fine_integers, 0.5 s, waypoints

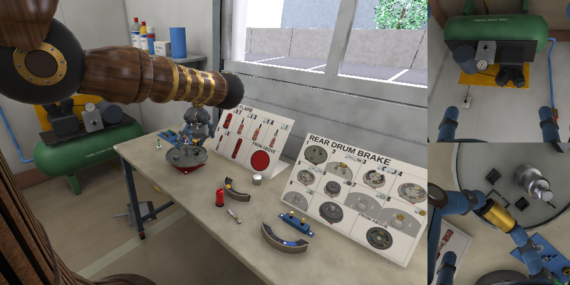R 677 154 122, -11 -1 -99, 0 100 -1, 53, tips 0 -36 178, 115 0 177, -1 37 179, -116 0 177. L 299 848 377, 17 47 -87, -73 -53 -43, 195, tips 0 110 179, 110 0 179, 0 -110 179, -110 0 179. Base. Camera 38 -654 653, 61 64 -47, 73 -69 0
67734,15368,12191,-71,-30333,99,5303,0,-3581,17847,11516,2,17699,-58,3681,17850,-11557,-18,17655,29868,84792,37664,-23714,11167,716,19540,0,10974,17884,10981,0,17880,-1,-10981,17880,-10983,0,17879,0,0,0

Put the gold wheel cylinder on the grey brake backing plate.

67965,15883,11500,-104,-30473,16,3835,0,-2120,17239,11594,2,17683,-28,1504,16935,-11563,-18,17649,29835,84581,37829,-23700,11169,713,19540,0,10979,17881,10987,0,17877,-1,-10987,17877,-10987,0,17877,-4,-8,4
